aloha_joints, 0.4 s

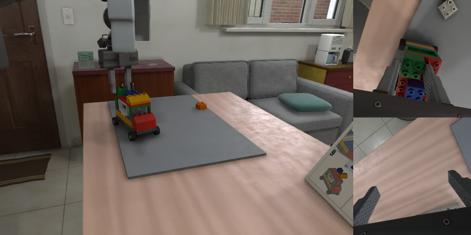R joints 147 2 -135 110 -33 41 -164, 457 -74 1161, 0 0 -100, 0 100 0, 110. L joints 120 67 -130 143 -74 -3 106, 322 396 963, 0 0 -100, 82 57 0, 37. Torso joints 764. Base. Camera 510 -375 1184, -1 92 -38, 100 2 2
[2.087, 1.165, -2.270, 2.490, -1.284, -0.054, 1.855, 0.34, 2.563, 0.033, -2.362, 1.919, -0.568, 0.721, -2.860, 1.00, 0.764, 0.000, 0.000, 0.000]

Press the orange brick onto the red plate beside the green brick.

[2.094, 1.167, -2.266, 2.491, -1.288, -0.043, 1.855, 0.40, 2.561, 0.032, -2.362, 1.918, -0.569, 0.721, -2.860, 1.00, 0.764, 0.000, 0.000, 0.000]
